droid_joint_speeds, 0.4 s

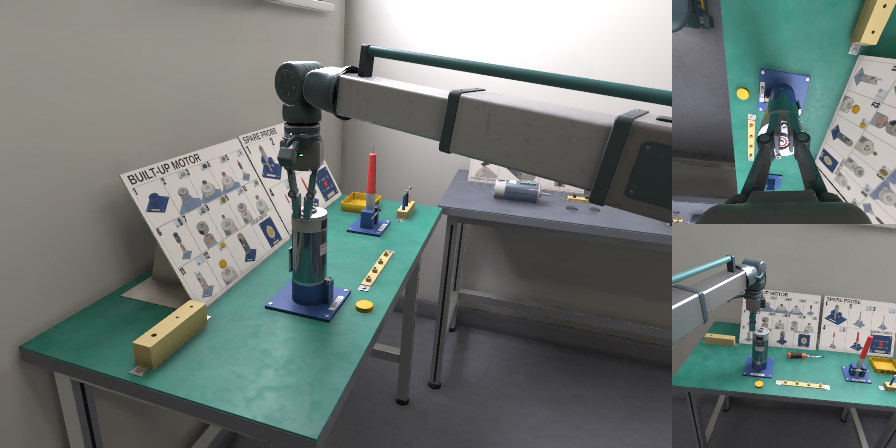R joints 20 96 172 172 0 -95 59, 804 -271 211, 0 0 -100, 98 19 0, 8. Torso joints 651. Base. Camera 452 498 500, 33 -88 -35, -93 -35 2

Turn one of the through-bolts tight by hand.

[0.00, 0.00, 0.006, 0.006, 0.00, 0.00, 1.33, 1.00, 0.000, 0.000, 0.000, 0.000]
